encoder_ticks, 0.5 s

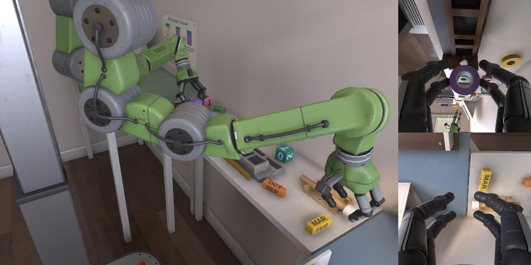R joints 47 -13 78 48 149 126 0, 448 -503 144, 30 2 -95, -4 100 0, 31, tips 18 -24 146, 18 23 146, -18 23 146, -18 -23 146. L joints 24 -14 76 36 156 143 -71, 478 235 93, 0 -55 -83, 100 1 -1, 45, tips 18 30 146, 18 -30 146, -18 -31 146, -18 32 147. Torso joints 776. Base. Camera -68 -750 586, 44 75 -49, 87 -50 1
2582,1897,2935,2596,3747,3480,2053,31,18,-24,146,18,23,146,-18,23,146,-18,-23,146,2321,1892,2914,2462,3828,3674,1239,45,18,30,146,18,-30,146,-18,-31,146,-18,32,147,776,0,0,2048

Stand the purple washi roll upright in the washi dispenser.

2529,1922,2912,2562,3747,3426,1869,31,18,-24,146,18,24,146,-18,24,146,-18,-24,146,2320,1890,2916,2465,3826,3673,1240,45,18,31,146,18,-30,147,-18,-20,144,-18,20,145,776,0,0,2048
